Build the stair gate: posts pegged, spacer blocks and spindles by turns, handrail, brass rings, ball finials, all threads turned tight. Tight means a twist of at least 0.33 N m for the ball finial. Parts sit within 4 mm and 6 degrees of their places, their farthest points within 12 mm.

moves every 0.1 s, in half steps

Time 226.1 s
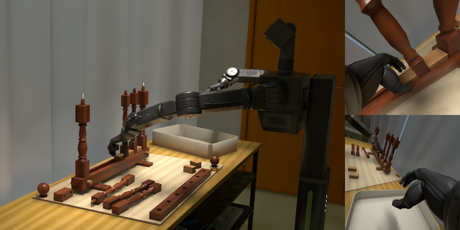C511 R555594859485592463406475476045t513511605i520568606m505568606r492534556l482533550e653559858 L446639740501599512592504460045t513490605i520433606m505432605r492465550l482466545e519570678

L533460472r500501503l500500503
L564466457t500498500r500500502
L598472442r500500502l500500501
L616476430498502500500
L614486412496504499500r500500502l500500501
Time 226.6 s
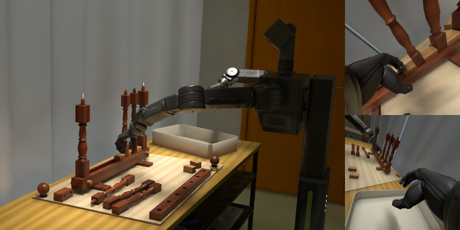C511 R555594859485592463406475476045t513511605i520568606m505568606r492534556l482533550e653559858 L458633732500599512592505460044t513489605i520432606m505432605r492466554l481466548e522562662

L603498398494508499500l501501502
Re494500501 L587510385492510500500r500500501e562492388
L577516375489512498500
L572522372487512499500
L566526373485512499500
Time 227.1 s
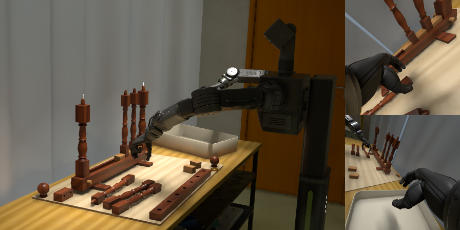C511 R555594859485592463406475476045t513511605i520568606m505568606r492534556l482533550e652559858 L473634712500600507589503455044t513489605i520432606m505432605r492466555l482467550e535561639

L556544392488510501500
L543560417492508500500
L528570449494506499500
L515566474
L506546490
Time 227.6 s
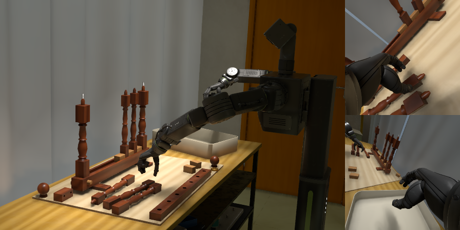C511 R555594859485592463406475476045t513511605i520568606m505568606r492534556l482533550e652559858 L483645694500600500587500450044t513489605i520432606m505432605r492466555l482467550e543564630

L503524497
hold
hold
L502500500
hold
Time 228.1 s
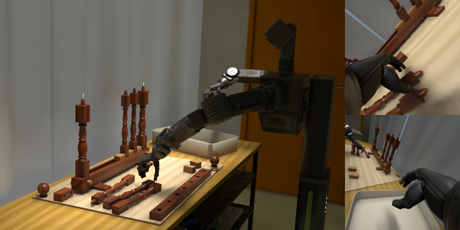C511 R555594859485592463406475476045t513511605i520568606m505568606r492534556l482533550e652559858 L483648693500600499586500450044t513489605i520432606m505432605r492466555l482467550e542565631

hold
hold
hold
L500498500
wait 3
L502498500
hold
hold
L493496506502500500500
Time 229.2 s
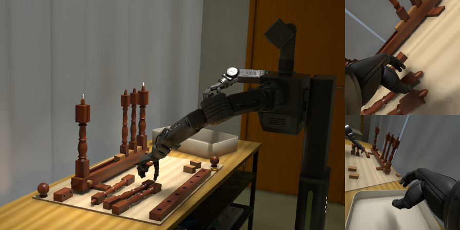C511 R555594859485592463406475476045t513511605i520568606m505568606r492534556l482533550e652559858 L483648694500600499586500450044t513489605i520432606m505432605r492466555l482467550e542565631

L486496509
L486506511502500502500
L491518506
L491518506
L485512507e480498521
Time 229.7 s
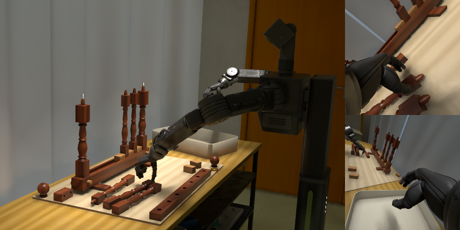C511 R555594859485592463406475476045t513511605i520568606m505568606r492534556l482533550e652559858 L480650695500600500586500450044t513489605i520432606m505432605r492466555l482467550e540566633

L480504511
L482500510
L495496503
L509492494t500497500
L516490490t500496500
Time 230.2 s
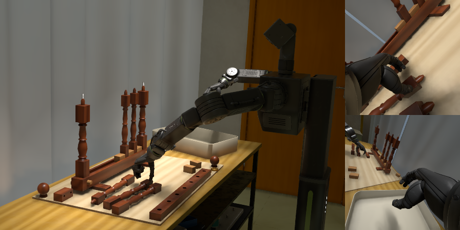C511 R555594859485592463406476476045t513511605i520568606m505568606r492534556l482533550e652559858 L478650697500600500586500450045t512490605i520432606m505432605r492466555l482467550e538565636

Lt500498500
hold
Lt500501500
hold
hold
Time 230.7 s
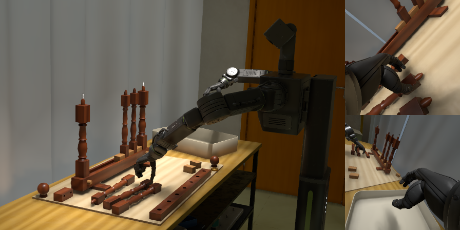C511 R555594859485592463406475476045t513511605i520568606m505568606r492534556l482533550e652559858 L479649696500600500586501450044t512489605i520432606m505432605r492466555l482467550e539565634

hold
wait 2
L505504495500496500500
L508508492500492498500
L510518492
L507526494
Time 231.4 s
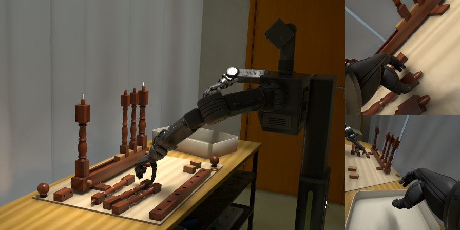C511 R555594859485592463406475476045t513511605i520568606m505568606r492534556l482533550e652559858 L480650695500600500588500452044t512489605i520432606m505432605r492466555l482467550e539566634

L503530497
L502530498
L502522500
hold
hold
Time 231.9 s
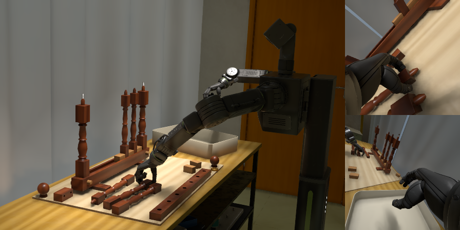C511 R555594859485592463406476476045t513511605i520568606m505568606r492534556l482533550e652559858 L480656695501600500588500453044t512489605i520432606m505432605r492466555l482467550e538568635

hold
hold
L503498497t500498500i500503500m500503500
L505498497t500495500i500506500m500505500
Lm500505500
Lt500495500i500506500m500505500
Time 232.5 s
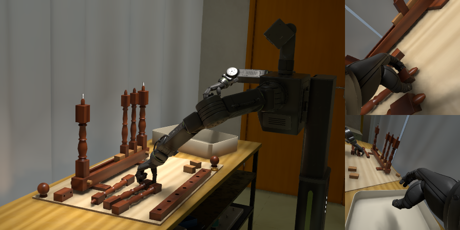C511 R555594859485592463406475476045t513511605i520568606m505568606r492534556l482533550e652559858 L481656695500600500588500453036t512485605i520437606m505436605r492466555l482467550e539568635

Lt500495500i500507500m500505500
Lt500495500i500507500m500505500
Lt500495500i500507500m500505500
Lt500500499i499501500m500505500
Li499501499m500505500
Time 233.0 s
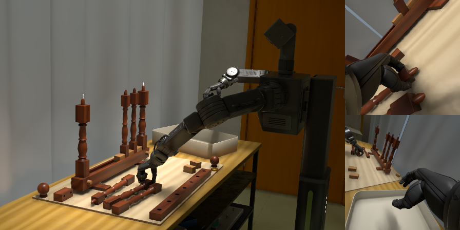C511 R555594859485592463406475476045t513511605i520568606m505568606r492534556l482533550e652559858 L481656695501600500588500453027t512483605i521443606m505443606r492466555l482467550e539568635

Lt500493499i499505499m500501500
L505486503t501487498i499508498m500502498r500500498l500500498
L511462512t501482497i499509498m500503498
L511430514498500502500t501484497m500505498r500500497l501500498
L508398508l501500498
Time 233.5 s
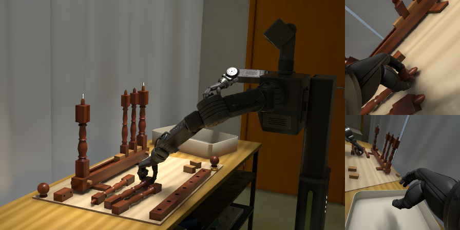C511 R555594859485592463406476476045t513511605i520568606m505568606r492534556l482533550e652559858 L482651696500600500588500453025t512482605i520444606m506443605r492466553l482467548e540566633

L502376498r500500498
L497366486500500500500r500500498l500500498
L491364477
L487364470r500500498l500500498
L484364465
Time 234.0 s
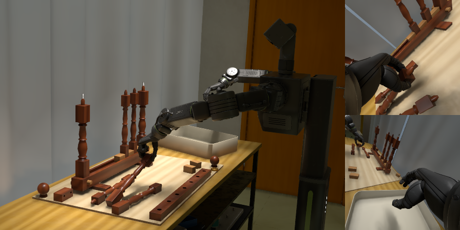C511 R555594859485592463406475476045t513511605i520568606m505568606r492534556l482533550e652559858 L481626693499600500588501453025t512482605i520444606m506443605r492466551l482467546e547561626

L480366457t502486497r500500498l500499498
L476372448
L470378439
L463394426r500499499l500499499
L454414410
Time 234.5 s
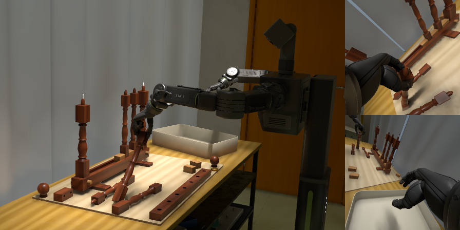C511 R555594859485592463406475476045t513511605i520568606m505568606r492534556l482533550e652559858 L475601683500600500588500453026t513482605i520444606m506443605r492466549l482466544e552559623

L448434395
L442450386
Re498502500 L441466382m499506498r499499499l500499499e491486506
L439478380
L442490384
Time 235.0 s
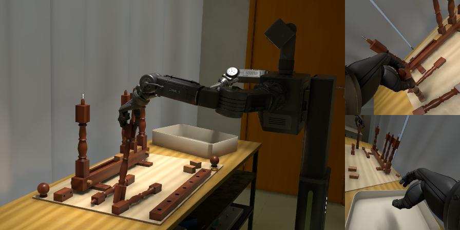C511 R555594859485592463406475476045t513511605i520568606m505568606r492534556l482533550e652559858 L463591662500600501588500453025t513482605i520444606m505443605r492465547l482465543e552557623

L446498391
L453504408
L463506426
L474492448
L487466470
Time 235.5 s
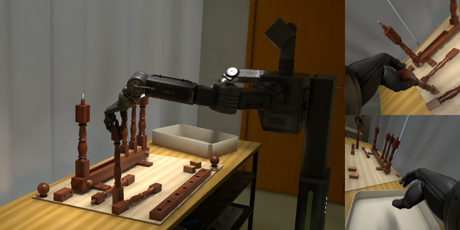C511 R555594859485592463406475476045t513511605i520568606m505568606r492534556l482533550e652560858 L454590644500600501588500453025t513482605i520444606m505443605r491465547l482465542e547555627

L495434487e485472516
L499402496
L502392502
L504402501
L504428501
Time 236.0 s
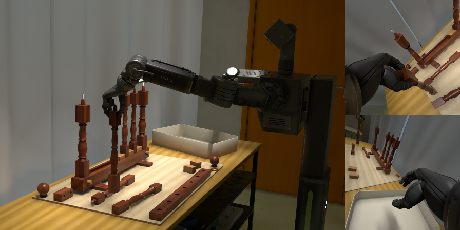C511 R555594859485592463406475476045t513511605i520568606m505568606r492534556l482533550e652560858 L453574643500600500588500453025t513482605i520444606m505443605r491465547l482465542e544549630

L504458499
L502480500
hold
hold
hold
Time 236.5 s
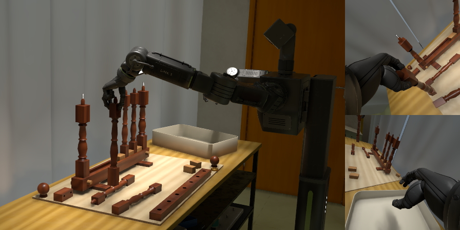C511 R555594859485592463406476476045t513511605i520568606m505568606r492534556l482533550e652560858 L453569642500600500588500453025t513482605i520444606m505443605r491465547l482465542e543547631

hold
Lt500486497m500505498r500499500
L504498501
hold
hold
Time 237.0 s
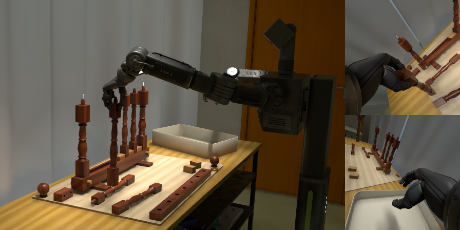C511 R555594859485592463406476476045t513511605i520568606m505568606r492534556l482533550e652560858 L453569643500600500588500453026t512482605i520444606m505443605r491464547l482465542e544547631

hold
L504498509
L507498521500498502500
L509496543
L514494563503496503500
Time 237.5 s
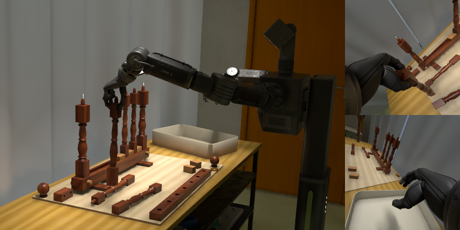C511 R555594859485592463406476476045t513511605i520568606m505568606r492534556l482533550e652560858 L454569645499600500589501454025t512482605i520444606m505443605r491464547l482465542e544547630

L517494588505496505500
L520494610506494507500
L522494628506494507500
L524494638508494507500e497492505
L525494644508494507500e490486512
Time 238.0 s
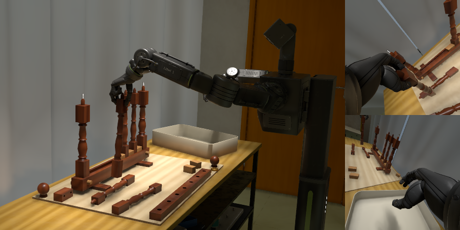C511 R555594859485592463406476476045t513511605i520568606m505568606r492534556l482533550e652560858 L457568667495600502590505457025t512482605i520444606m505443605r491464547l482465542e545548629

Re498492500 L525494644508494508500e484480520
L525494644508494508500
L525494644508494508500
L523496644508494508500
L519496643508494508500
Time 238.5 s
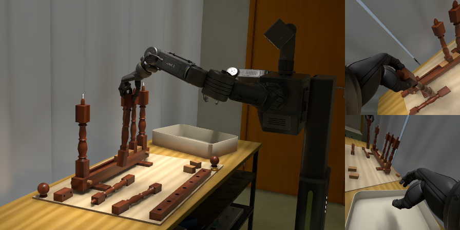C511 R555594859485592463406475476045t513511605i520568606m505568606r492534556l482533550e652559858 L461567696489599507592512462025t512482605i520444606m505443605r491464547l482465542e541544634

L507498636508496507500e456466563
L495498626505496505500
L476502608505496505500
L462504588
L455504565
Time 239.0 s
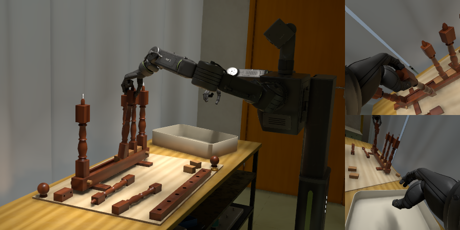C511 R555594859485592463406475476045t513511605i520568606m505568606r492534556l482533550e652559858 L459568720486599510592517465025t512482605i520444606m505443605r491464547l482465542e533539648

L454504545
L462502525
L472502512
Li499510497
hold
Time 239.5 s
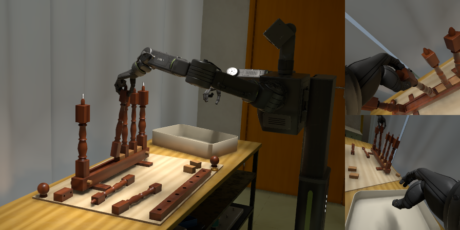C511 R555594859485592463406475476045t513511605i520568606m505568606r492534556l482533550e653559858 L452569727486598510592517465025t512482605i520444606m505443605r491464547l482465542e528538656

hold
hold
hold
L502498498500500502500
L499502496504498501500
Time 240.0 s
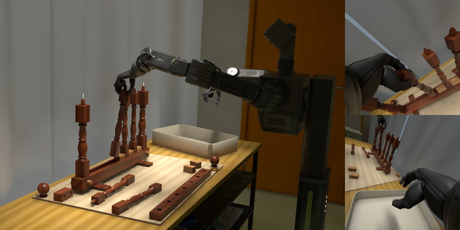C511 R555594859485592463406475476045t513511605i520568606m505568606r492534556l482533550e653559858 L451569727485598510592517465025t512482605i520444606m505443605r491464547l482465542e528538656

L497510495510494500500
L497520495512492499500t503486497
L497528497510494500500e501510494
L500530500
L502524502
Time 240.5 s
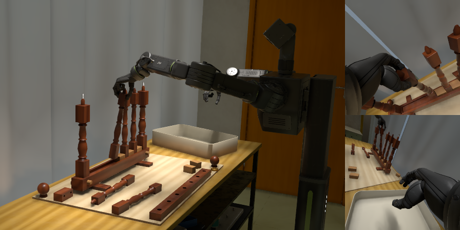C511 R555594859485592463406475476045t513511605i520568606m505568606r492534556l482533550e652559858 L450573727485598515593519470025t513482605i520444606m505443605r491464547l482465542e528540655

L507514503
L512506499
L516502497
L518500496
L504500501499500496500
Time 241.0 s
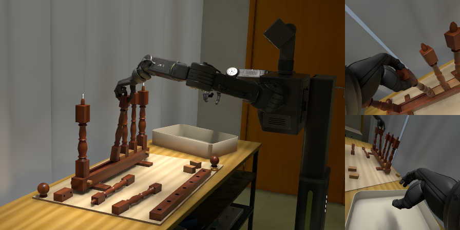C511 R555594859485592463406475476045t513511605i520568606m505568606r492534556l482533550e653559858 L452575727485598516593520470025t513482605i520444606m505443605r491464547l482465542e529541654

L476502513495500489500
L454504522492500481500
L443506529489500480500
L450508525492500481500
L465510516493500487500
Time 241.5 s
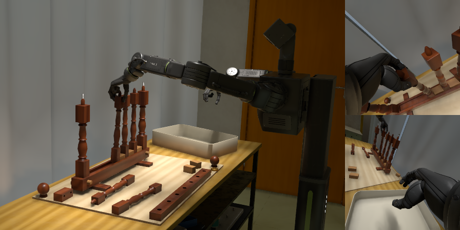C511 R555594859485592463406476476045t513511605i520568606m505568606r492534556l482533550e652559858 L445576731495599511595508469025t513482605i520444606m505443605r491464547l482465542e524541667

L481508506
hold
L500502498500500500500
hold
hold
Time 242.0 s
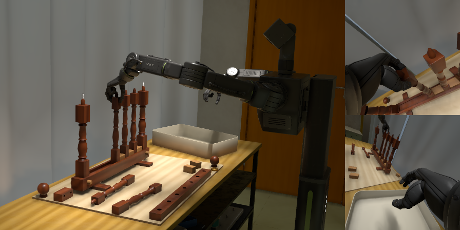C511 R555594859485592463406475476045t513511605i520568606m505568606r492534556l482533550e653559858 L442577732499600509595504469025t513482605i520444606m505443605r491464547l482465542e522542672

Lt501486497
hold
hold
L501500496
L499500494
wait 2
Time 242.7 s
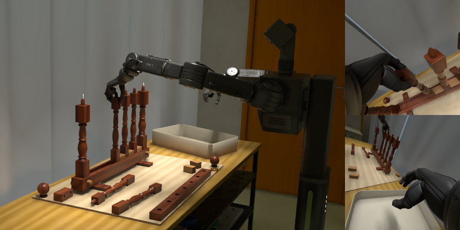C511 R555594859485592463406475476045t513511605i520568606m505568606r492534556l482533550e653559858 L442577732499600509595504469025t513482605i520444606m505443605r491464547l482465542e522542672

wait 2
L502498498t500493499i499505499m500502500
Lt500501500i500501500m500501500
L502496498i500499500m500499500
L503492497t500501500i500498500m500498500
L505474497504500507500t500501500i500497500m500497500
L507452496507500513500t500502500i500497500m500497500e512478481
L511426494509500521500t500507500i500490500m500492500r500502502l500501503
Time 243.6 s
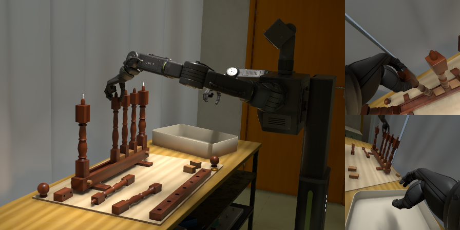C511 R555594859485592463406475476045t513511605i520568606m505568606r492534556l482533550e653559858 L442574732496599510595507469032t512485605i520441606m505440605r491464547l482465542e523541670

L518412490509500525500t500511500i500486500m500487500r500502503l500501502
L547428480509500523500t500508499i500488499r500501506l501502505
L577456467507500515500r500501505l500501502
L605480455504500509500l501502503
L620490447503500505500r500500502l500501502e554504392
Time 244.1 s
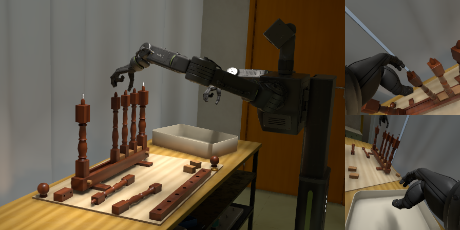C511 R555594859485592463406475476045t513511605i520568606m505568606r492534556l482533550e653559858 L451562728483597516593521470054t512494604i520427605m506427605r492466553l482467547e529536656

L620494447r500500502l501501502e554510402
L610496451e550514418
L592498462l500500501e541516436
L571500470500502498500e533514452
L547500480
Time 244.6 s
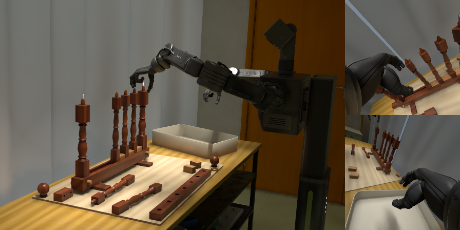C511 R555594859485592463406475476045t513511605i520568606m505568606r492534556l482533550e652559858 L471561719481597517593524470054t512494604i520427605m506427605r492466555l482468549e539539640

Ll500499501
hold
hold
L502500500500500500500
hold
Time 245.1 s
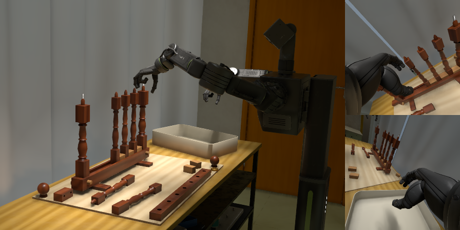C511 R555594859485592463406475476045t513511605i520568606m505568606r492534556l482533550e652559858 L474561718481597517592523470054t512494604i520427605m506427605r492466555l482467550e540539638

hold
hold
hold
hold
hold
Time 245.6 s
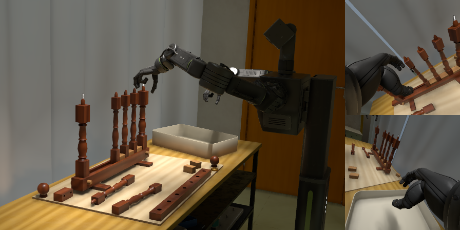C511 R555594859485592463406475476045t513511605i520568606m505568606r492534556l482533550e652559858 L474561718481597517592523470054t512494604i520427605m506427605r492466555l482467550e540539638

B500499496
B500494484
B501488466
B501482450
B500478438
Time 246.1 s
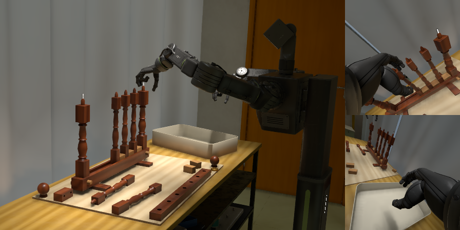C511 R571594871482592465404476487045t513511605i520568606m505568606r492534556l482533550e665559860 L476562740483597519589523460054t512494604i520427605m506427605r492466555l482467550e534539650

B500475432
L506496499 B500475432
B500478438
B500482449
B501487463
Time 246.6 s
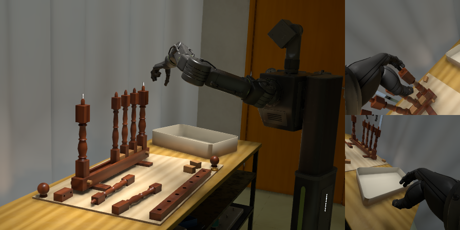C511 R610594892474592470403475508045t513511605i520568606m505568606r492534556l482533550e700559860 L488561785487597522578523441054t512494604i520427605m506427605r492466555l482467550e524539685

B501493481
B501497489
B504495481
B508490463
B511485448
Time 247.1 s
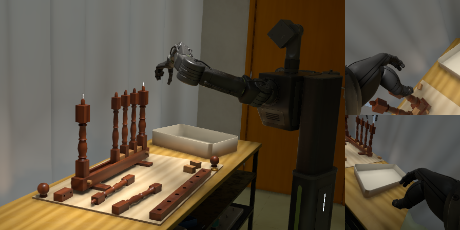C511 R624593897472592473404476517045t513511605i520568606m505568606r492534556l482533550e711559858 L492561801490597523572523435054t512494604i520427605m506427605r492466555l482467550e521539699

B513481437
B514479432
B513480434
B511482441
B509486453
